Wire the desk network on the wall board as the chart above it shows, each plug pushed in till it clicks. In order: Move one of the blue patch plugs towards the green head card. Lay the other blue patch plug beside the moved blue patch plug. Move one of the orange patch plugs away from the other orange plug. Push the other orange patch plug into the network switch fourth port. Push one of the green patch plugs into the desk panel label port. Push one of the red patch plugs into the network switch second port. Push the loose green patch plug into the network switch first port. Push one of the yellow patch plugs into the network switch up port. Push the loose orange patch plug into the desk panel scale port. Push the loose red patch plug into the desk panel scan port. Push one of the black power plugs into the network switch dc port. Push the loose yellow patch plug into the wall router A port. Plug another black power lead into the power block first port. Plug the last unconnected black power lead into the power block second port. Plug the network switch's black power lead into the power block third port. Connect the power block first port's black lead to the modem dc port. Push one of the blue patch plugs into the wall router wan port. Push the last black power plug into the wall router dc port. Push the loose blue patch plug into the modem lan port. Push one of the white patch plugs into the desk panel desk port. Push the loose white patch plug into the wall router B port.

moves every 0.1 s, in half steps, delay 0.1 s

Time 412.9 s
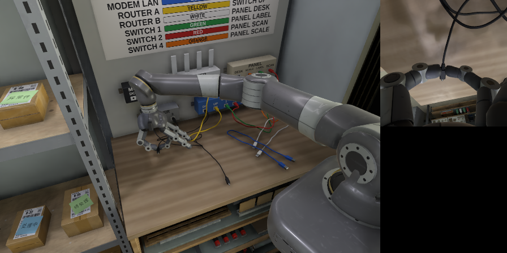C536 R461658430510599486599492509005t500484657i530627655m500512659r470626656e551589415

R486468512500450500500
R490478512502440501500
R491482508500436500500e476474490
R494484506500434500500
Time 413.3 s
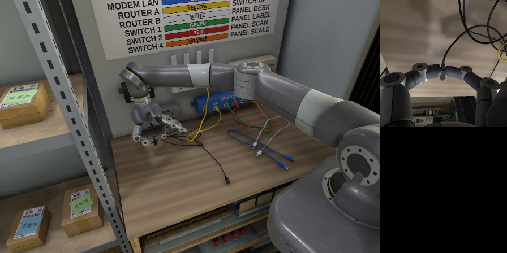C536 R458651434515598491588491547005t500484657i530627655m500512659r470626655e543579414

R494486506500434500500
R494486506500434500500
R492486506500434500500e493478496
R492484506500434500500e499480497
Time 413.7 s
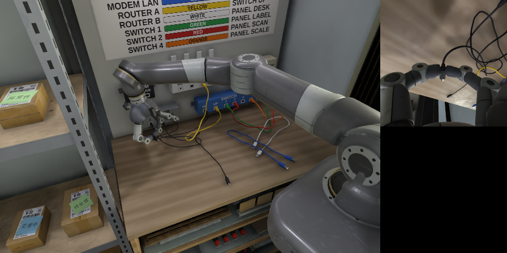C536 R456648435518598499552492585005t500484657i530627655m500512659r470626655e540573412

R494484506500434500500e500480500
R494484506500434500500
R494486506500434500500
R492484506502434501500
